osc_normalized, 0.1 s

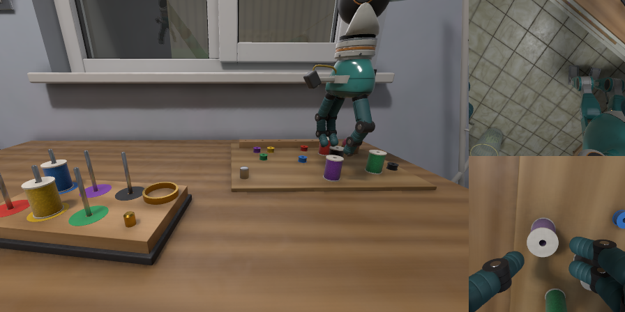R 382 -437 83, 0 -1 -100, 93 -38 0, 39, tips 0 -29 145, 12 28 146, -12 27 147. L 369 379 480, 0 0 -100, 0 -100 0, 126, tips 0 75 145, 12 -74 147, -12 -74 147. Base. Head -34 20. Camera 174 -52 196, 78 -53 -34, -56 -83 0

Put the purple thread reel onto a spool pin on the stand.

[0.000, 0.022, -0.044, 0.000, 0.000, 0.000, 0.39, 0.000, 0.000, 0.000, 0.000, 0.000, 0.000, 0.000, 0.000, 0.000, 0.000, 0.000, 0.000, 0.000, 0.000, 0.000, -1.00, 0.000, 0.000, 0.000, 0.000, 0.000, 0.000, 0.000, 0.000, 0.000, 0.000, 0.000, 0.000, 0.000, 0.000]
